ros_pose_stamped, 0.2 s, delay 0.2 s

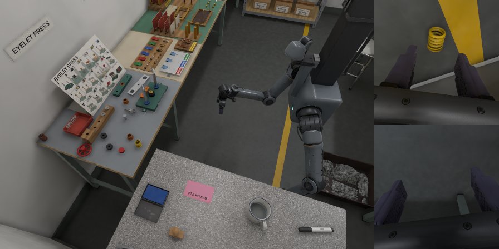R 517 -138 446, 0 0 -100, 0 100 0, 94. L 102 555 91, 10 34 -94, -69 70 17, 56. Base. Camera 537 1040 1919, 13 -55 -83, -98 -17 -4
right_pose: {position: {x: 0.5166, y: -0.1379, z: 0.4455}, orientation: {x: 0.000, y: 1.000, z: 0.000, w: 0.000}}
right_gripper: {position: 0.0940}
left_pose: {position: {x: 0.1024, y: 0.5552, z: 0.0912}, orientation: {x: -0.360, y: 0.916, z: 0.139, w: 0.112}}
left_gripper: {position: 0.0560}
base: {forward: 0.0000, left: 0.0000, turn_left: 0.000}

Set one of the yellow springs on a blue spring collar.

right_pose: {position: {x: 0.5164, y: -0.1378, z: 0.4452}, orientation: {x: 0.000, y: 1.000, z: 0.000, w: 0.000}}
left_pose: {position: {x: 0.1022, y: 0.5581, z: 0.0871}, orientation: {x: -0.360, y: 0.915, z: 0.139, w: 0.112}}
base: {forward: 0.0000, left: 0.0002, turn_left: 0.000}
